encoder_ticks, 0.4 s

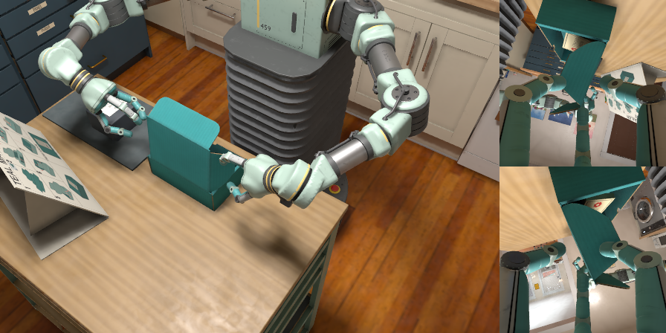R joints 81 41 -79 68 -71 94 32, 563 -140 179, -16 82 -55, -72 28 63, 50, tips 0 -33 147, 29 16 146, -28 17 147. L joints 97 45 -106 70 -51 87 23, 553 175 192, -15 -81 -56, 74 29 -61, 50, tips 0 33 147, 28 -16 147, -29 -16 147. Torso joints 315. Base. Camera 1082 609 1031, -51 -38 -77, -58 81 -1
2975,2510,1155,2822,1237,3119,2411,50,0,-33,147,29,16,146,-28,17,147,3150,2557,846,2849,1472,3043,2306,50,0,33,147,28,-16,147,-29,-16,147,315,0,0,2048

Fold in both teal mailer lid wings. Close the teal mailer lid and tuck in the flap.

2968,2492,1165,2864,1235,3061,2474,50,0,-33,147,29,16,147,-29,17,147,3121,2499,866,2861,1496,2956,2379,50,0,33,147,29,-16,147,-29,-16,147,315,0,0,2048
